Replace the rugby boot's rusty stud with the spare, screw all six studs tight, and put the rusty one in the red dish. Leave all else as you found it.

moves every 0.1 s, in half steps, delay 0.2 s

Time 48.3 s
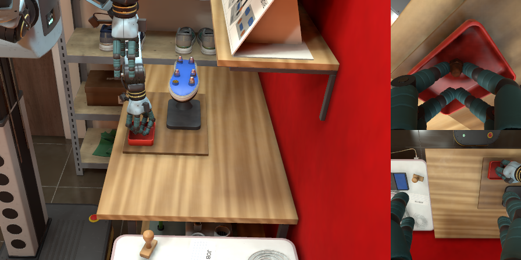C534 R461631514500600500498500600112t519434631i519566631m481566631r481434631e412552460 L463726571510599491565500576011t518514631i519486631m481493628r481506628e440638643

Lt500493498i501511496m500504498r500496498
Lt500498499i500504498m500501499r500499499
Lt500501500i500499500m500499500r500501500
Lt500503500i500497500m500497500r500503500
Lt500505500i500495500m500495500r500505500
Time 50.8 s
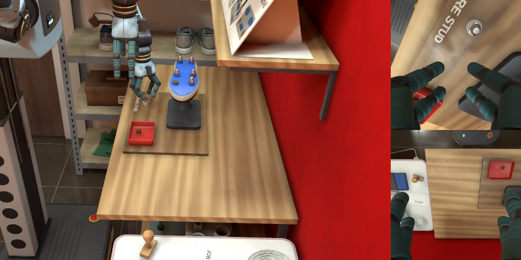C534 R461631515500600500498500600112t519434631i519566631m481566631r481434631e412552460 L463712616508599488583500556027t518522631i519478631m481479631r481521631e424618677

L497520528
hold
hold
hold
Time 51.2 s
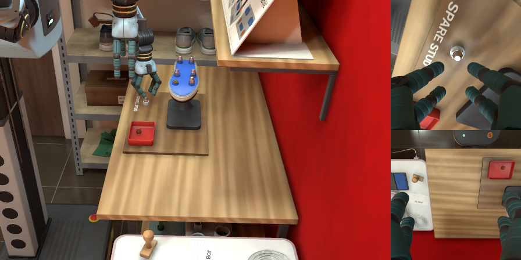C534 R461631515500600500498500600112t519434631i519566631m481566631r481434631e412552460 L463716625507599487587501549027t518522631i519478631m481479631r481521631e419617680

hold
hold
hold
L500500496
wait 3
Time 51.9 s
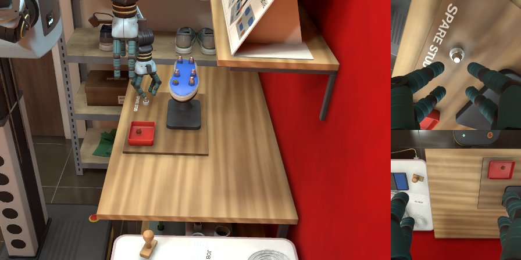C534 R461631515500600500498500600112t519434631i519566631m481566631r481434631e412552460 L463716625507599487587500549027t518522631i519478631m481479631r481521631e419617680

L500512498
L502526498
L502538498
L502540498500498500500
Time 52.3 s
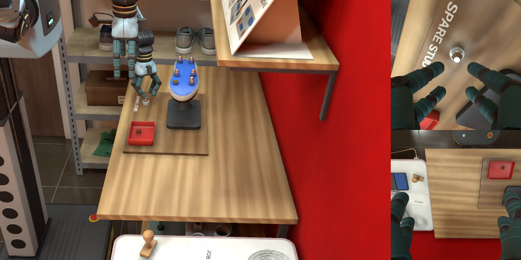C534 R461631515500600500498500600112t519434631i519566631m481566631r481434631e412552460 L463717625507599487587500549027t518522631i519478631m481479631r481521631e419617680

L500534498
L498524498
L498514500
Le508498496
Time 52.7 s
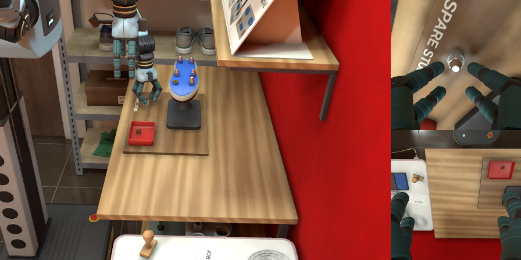C534 R461631515500600500498500600112t519434631i519566631m481566631r481434631e412552460 L464724625506599487587501550027t518522631i519478631m481479631r481521631e421621677

hold
hold
hold
hold
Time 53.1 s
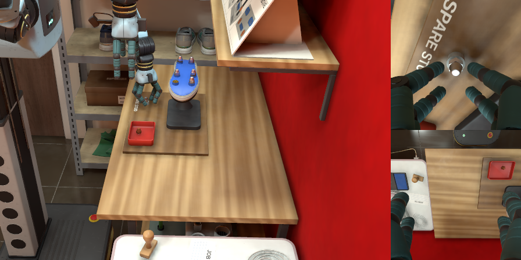C534 R461631515500600500498500600112t519434631i519566631m481566631r481434631e412552460 L464725625507599487587500550027t518522631i519478631m481479631r481521631e422621677

Lt500490500i500510500m500505500r500495500
L498500500500498500500
Lt500495500i500505500m500505500r500495500
Lm500505500r500495500
Lm500505500r500495500
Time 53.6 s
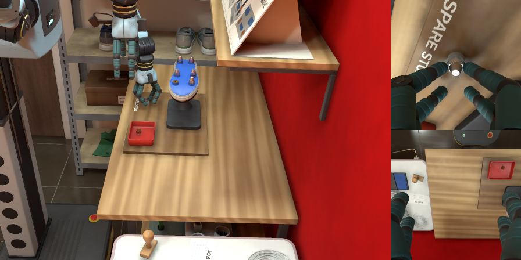C534 R461631515500600500498500600112t519434631i519566631m481566631r481434631e412552460 L464725625507599487587501550014t518515631i519484631m481482631r481518631e423621677

L498498500t501496499i500505499m500503499r500497499
L498494500t501493498i500511497m500507497r500493497
L498488500t500490496i500516494m500511495r500489495
L498478500t500490496i500516493m500510495r500489495
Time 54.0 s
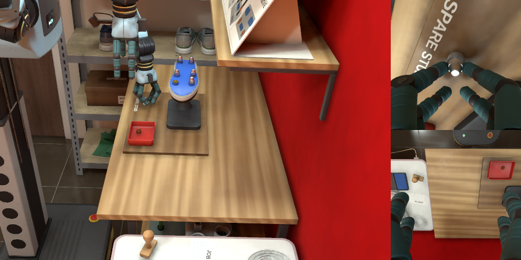C534 R461631515500600500498500600112t519434631i519566631m481566631r481434631e412552460 L464725625507599487586501551014t518514631i519484631m481487631r481513631e422621677

L498466498t500489496i500516493m500508497
L498454498
L498450500
L498462500
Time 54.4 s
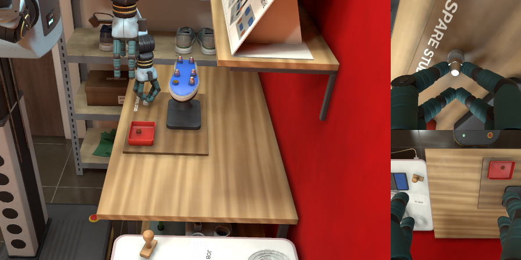C534 R461631515500600500498500600112t519434631i519566631m481566631r481434631e412552460 L464722625507599487586500551011t519513631i519486631m481494628r481506628e421620678

hold
hold
hold
hold
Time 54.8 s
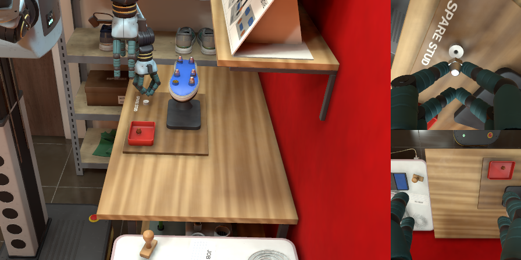C534 R461631515500600500498500600112t519434631i519566631m481566631r481434631e412552460 L463715625507599487586500551011t519513631i519486631m481494628r481506628e419617680

L498480500502494500500
L500456500502486500500
L500428500500478500500
L502410500500472500500
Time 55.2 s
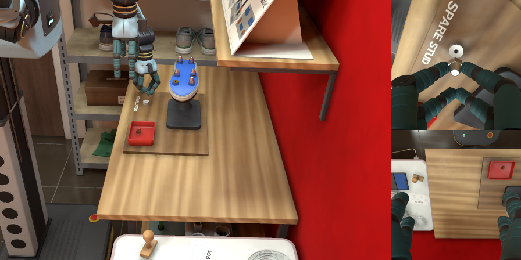C534 R461631515500600500498500600112t519434631i519566631m481566631r481434631e412552460 L464714625507599488585500552011t519513631i519486631m481494628r481506628e419617680

L502394502500468500500
L502384502500466500500
L502378504500466500500e475456517
L502378500500466500500e481458513
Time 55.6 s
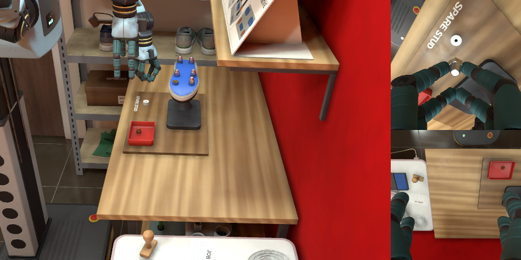C534 R461631515500600500498500600112t519434631i519566631m481566631r481434631e412552460 L464698625509599490575500566011t519513631i519486631m481494628r481506628e415612683

L512380489500466502500i501516493m500505497e496466506
L521390473500466502500i501516493
L538412448500468502500i501516493
L550438425500468500500i501516493
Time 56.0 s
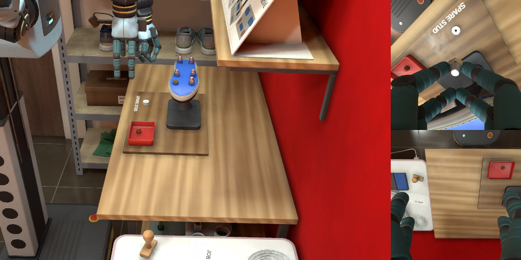C534 R461631515500600500498500600112t519434631i519566631m481566631r481434631e412552460 L466677625512599492560500580011t519513631i519486631m481494628r481506628e411605686

L562464409500468500500i501516493
L565484401500466500500i502516493
L567494399500466500500i502516493
L565496399500466498500i502516493
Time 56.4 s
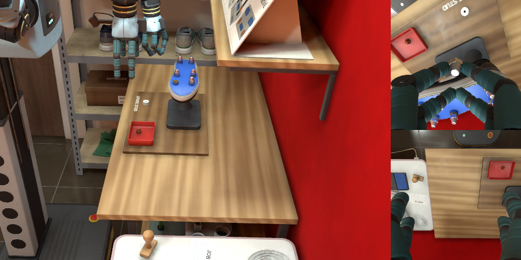C534 R461631515500600500498500600112t519434631i519566631m481566631r481434631e412552461 L475667613512599494544500590011t519513631i519486631m481494628r481506628e423603680

L565498401498466498500i502517493e582500406
L563498403498466498500i502517493
L560500411498466498500i502516493
L550502423500468498500i502516493
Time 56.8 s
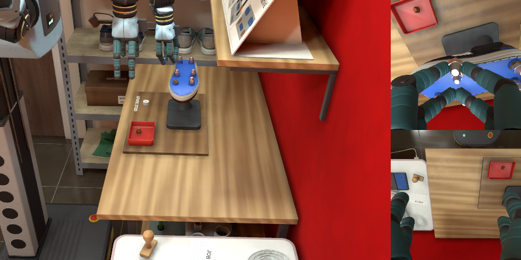C534 R461631514500600500498500600112t519434631i519566631m481566631r481434631e412552460 L487667596512599497524500597011t519513631i519486631m481494628r481506628e440604665

L535512446500472498500i502517493
L521520469500478496500i502517493
L507518488500486496500i502517493
Li502517493
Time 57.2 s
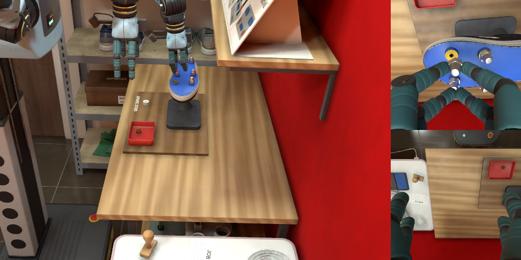C534 R461631514500600500498500600112t519434631i519566631m481566631r481434631e412552460 L496668584513599500506500600011t519513631i519486631m481494628r481506628e449605650

Li502517493
L498500502i502517493
L498500502498500500500i502517493
Li502517493
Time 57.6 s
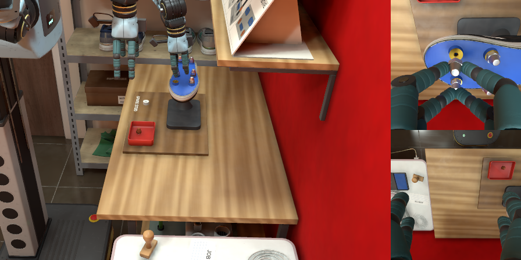C534 R461631514500600500498500600112t519434631i519566631m481566631r481434631e412552460 L497670583514599500501499600011t519513631i519486631m481494628r481506628e450606648

Lt499490496i503517493
L498504500i503517493
L498514502i503517493
L498522502i503517493
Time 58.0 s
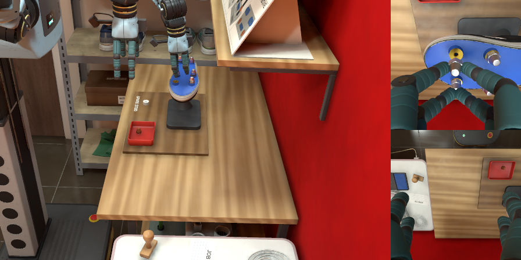C534 R461631514500600500498500600112t519434631i519566631m481566631r481434631e412552460 L497670583514599500501500600011t518513631i519486631m481494628r481506628e450606648

L498522502i503517493
L498518502i503517493
L498514502i503517493
L496510500i503517493
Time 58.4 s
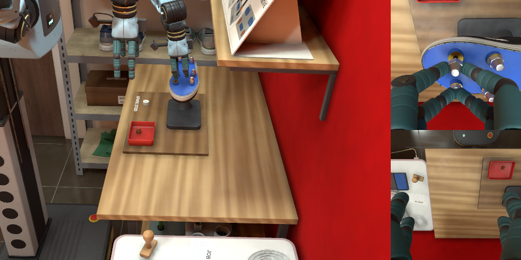C534 R461631514500600500498500600112t519434631i519566631m481566631r481434631e412552460 L497674583514599500501500600011t518513631i519486631m481494628r481506628e450608648

L496510500i503517493
L498508500i503517493
Li502517493
Li502516493
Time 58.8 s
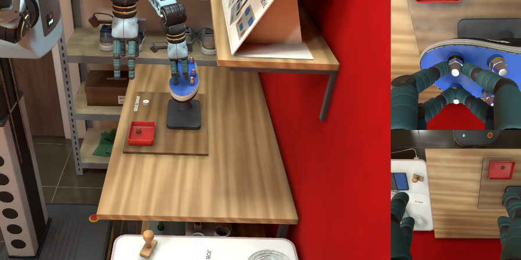C534 R461631514500600500498500600112t519434631i519566631m481566631r481434631e412552460 L497676583514599500501500600011t518513631i519486631m481494628r481506628e450608648

Li502516493
Li502516493
Li502516493
L498502500500504500500i502516493
L498502498500524500500i502516493
L496500494498548500500i502516493
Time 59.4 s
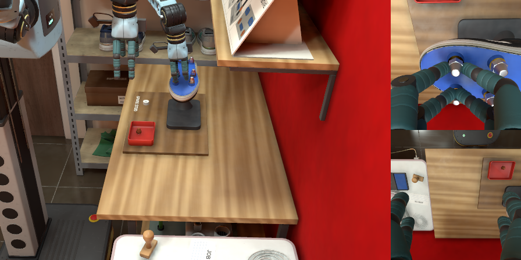C534 R461631514500600500498500600112t519434631i519566631m481566631r481434631e412552460 L497676583514599500501500600011t518513631i519486631m481494628r481506628e450609648

L494500490498584500500i502516493
L491502486500614498500i502516493
L487502485500634498500i502516493
L483500487500640498500i502516493
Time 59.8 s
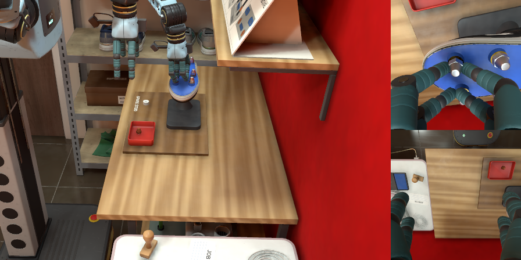C534 R461631514500600500498500600112t519434631i519566631m481566631r481434631e412552460 L497676582513599496526501597011t518513631i519486631m481494628r481506628e449609648

L482500491500642500500i502516493
L480502495500642500500i502516493
L478502499500644500500t501490496i502516493
L478500503498644500500i502516493
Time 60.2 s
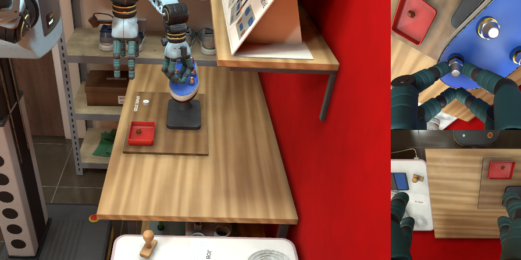C534 R461631514500600500498500600112t519434631i519566631m481566631r481434631e412552460 L494676579506599488588500548011t518513631i519486631m481494628r481506628e449609649

L480500507498644500500i502516493e507496484
L481502511500642500500i502517493
L485502517500642500500i502517493
L487502519500642500500i502517493
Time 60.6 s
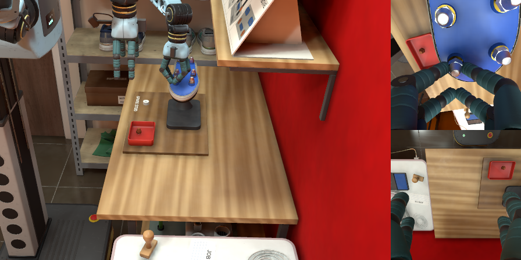C534 R461631514500600500498500600112t519434631i519566631m481566631r481434631e412552460 L491676578494599487594501465011t518513631i519486631m481494628r481506628e450609647

L491500520500642500500i502517493
L495500522500642500500i502517493
L499502524500642500500i502517493
L503502522500642500500i502517493
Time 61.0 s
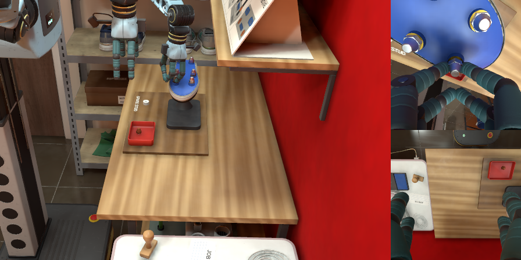C534 R461631514500600500498500600112t519434631i519566631m481566631r481434631e412552460 L488676581487599496535501406011t518513631i519485631m481494628r481506628e451608645

L509500522500642500500i502517493
L513500519500642500500i502517493
L517500515502644500500i502517493
L519502511502644500500i502516493
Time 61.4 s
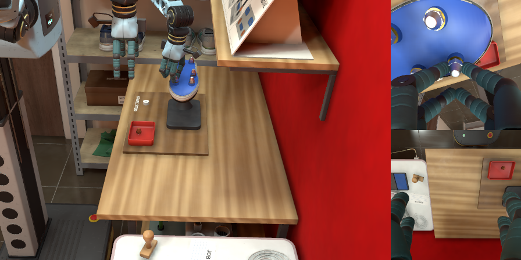C534 R461631514500600500498500600112t519434631i519566631m481566631r481434631e412552460 L488676585488599507453500412011t518513631i519486631m481494628r481506628e452607643

L518502507500642500500i502516494
L520500503500642500500i502515494
L520500497500642500500i502515494
L518500493500640498500i503516493
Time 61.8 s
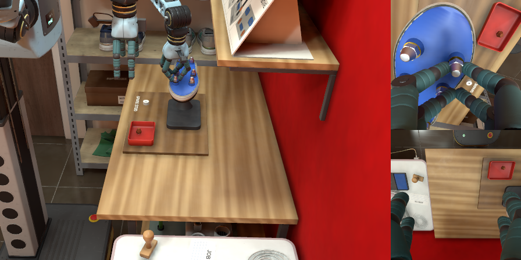C534 R461631514500600500498500600112t519434631i519566631m481566631r481434631e412552460 L491676587497599514403500478011t518514631i519486631m481494628r481506628e452606643

L514502491500622498500i503515494e498488508
L510500492500598498500i503515494
L506500494500562500500i503515494
Li503515494
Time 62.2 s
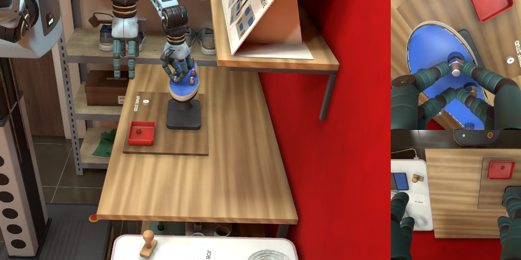C534 R461631515500600500498500600112t519434631i519566631m481566631r481434631e412552460 L495676587508599511417501556011t519514631i519486631m481494628r481506628e451604644

Li503516494
Li503515494
Li503516493
Li503516493
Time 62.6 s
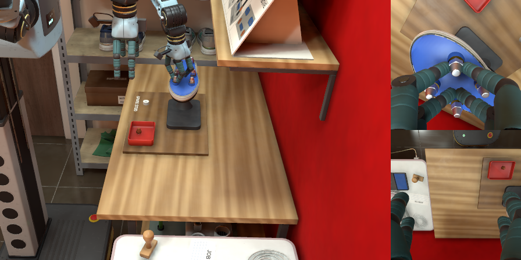C534 R461631514500600500498500600112t519434631i519566631m481566631r481434631e412552460 L496676586511599508435501576011t519514631i519486631m481494628r481506628e451603645

L496494502500486500500t500495498i502508497m500503499r500497499
L494480504502460500500t500499500i500499500m500499500r500499500
L490472506502426500500t500502500i500498500m500498500r500502500
L484474507500392500500t500504500i500496500m500496500r500504500
L480484507500370500500t500507500i500494500m500492501r500509501
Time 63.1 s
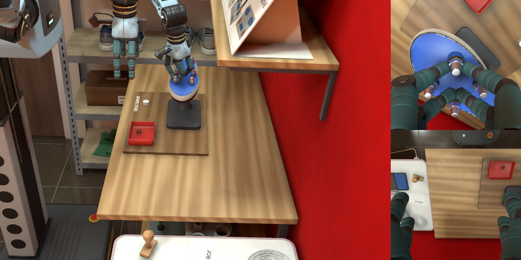C534 R461631514500600500498500600112t519434631i519566631m481566631r481434631e412552460 L495675586510599509429500570013t519515631i519485631m481493628r481507628e451603645

L478494505500360500500t500505500m500491502r500510502
L478498501502356500500m500491502r500509502
L478500497500356500500m500494502r500506502
L480498493500356500500m500496501r500504501
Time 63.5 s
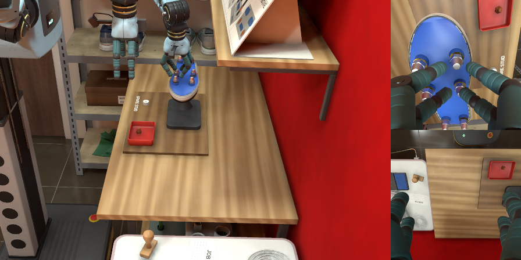C534 R461631514500600500498500600112t519434631i519566631m481566631r481434631e412552460 L493672587501599514400500508024t519520631i519481631m481486629r481514629e452603643

L482498491500356500500
L485498487500354500500e500508500
L487500485500354500500e500504502
L493500482500356500500
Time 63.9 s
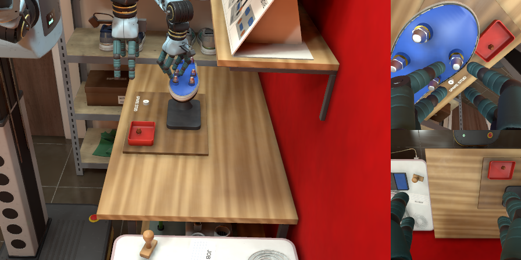C534 R461631514500600500498500600112t519434631i519566631m481566631r481434631e412552460 L489672586490599510430500429025t519521631i519479631m481480631r481520631e452605643

L497500480500356500500
L501498482500356500500
L503498482500356500500
L507498486500356500500
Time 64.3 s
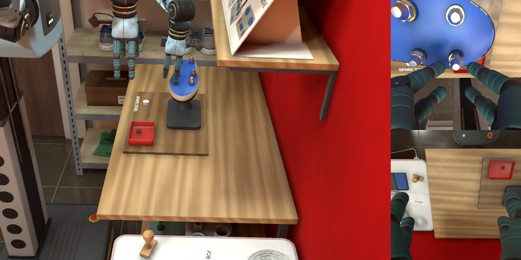C534 R461631514500600500498500600112t519434631i519566631m481566631r481434631e412551460 L488672582486599499509500400025t519521631i519479631m481480631r481520631e451605644

L511500487500356500500
L516498491500356500500
L516498495498354500500
L518498499498354500500e498492508
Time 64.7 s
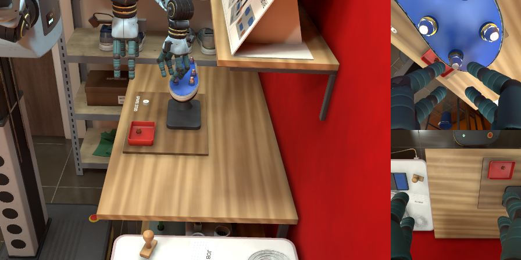C534 R461631514500600500498500600112t519434631i519566631m481566631r481434631e412551460 L490672579492599489582501443025t519521631i519479631m481480631r481520631e450606647

L516500503498356500500
L516500507500356500500
L515498511500356500500
L513506513500366500500
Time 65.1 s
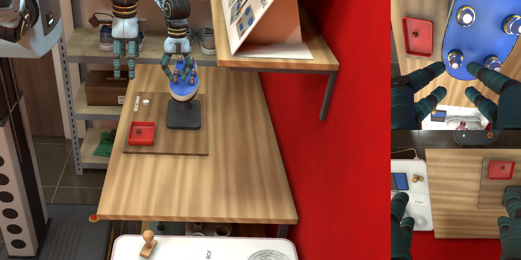C534 R461631514500600500498500600112t519434631i519566631m481566631r481434631e412552460 L493672579503599486597500526025t519521631i519479631m481480631r481520631e449605649

L507522514500388500500
L502530510500420500500
L500522506500456500500
hold
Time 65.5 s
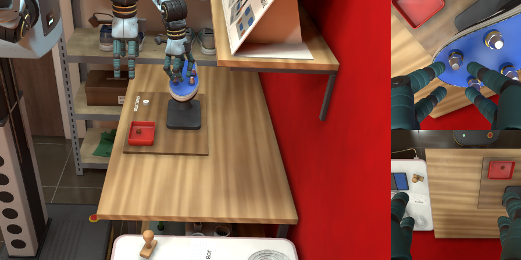C534 R461631514500600500498500600112t519434631i519566631m481566631r481434631e412552460 L496673581512599493549500587025t519521631i519479631m481480631r481520631e450605649

hold
hold
hold
hold
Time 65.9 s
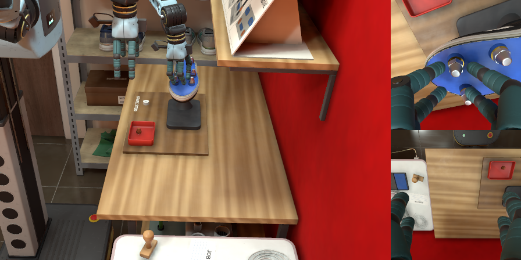C534 R461631514500600500498500600112t519434631i519566631m481566631r481434631e412552460 L496676581513599496531500595025t519521631i519479631m481480631r481520631e450607648

hold
L498498502
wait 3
L496498502t500495500i500505500m500504500r500496500
L496496502500498500500
Lt500495500i500505500r500496500
L498496500500502500500t500495500i500505500m500504500r500496500
L496498498500522500500t500495500i500502500r500496500
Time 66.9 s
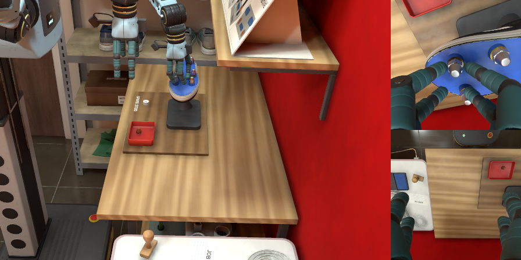C534 R461631514500600500498500600112t519434631i519566631m481566631r481434631e412552460 L496676582513599496531500595019t519517631i519482631m481482631r481518631e450607648

L494498494500550500500t500499500i500500499m500504500r500496500
L490500490498586500500t500498499i500505498m500501499r500498499
L487500489498616500500t500494497i500511496m500506497r500494497
L483500489500636498500t500490496i500516494m500510495r500489495
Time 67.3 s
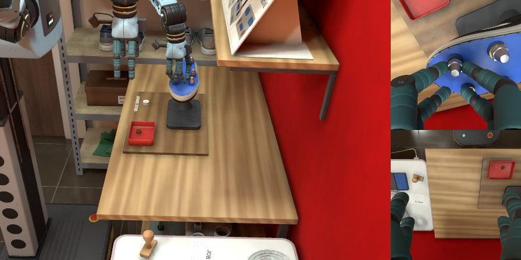C534 R461631514500600500498500600112t519434631i519566631m481566631r481434631e412552460 L496676581512599494542500591014t519514632i519483632m481486631r481514631e450607648

L482498491500644498500t500489496i500516494m500511496r500489496
L478498495500646500500t500490496r500493497e504498492
L478498499500646500500m500505498e505496488
L478498503498646500500
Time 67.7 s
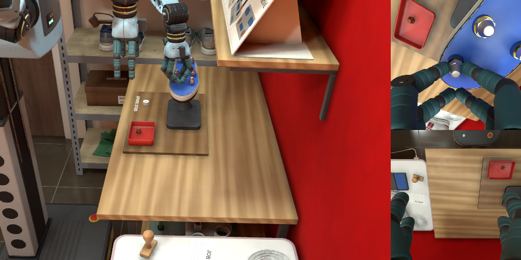C534 R461631514500600500498500600112t519434631i519566631m481566631r481434631e412552460 L494676579505599487592500538012t519514631i519485631m481493627r481506628e449607649

L478498507498646500500
L481498513500646500500
L483498515500646500500
L487500519500646500500
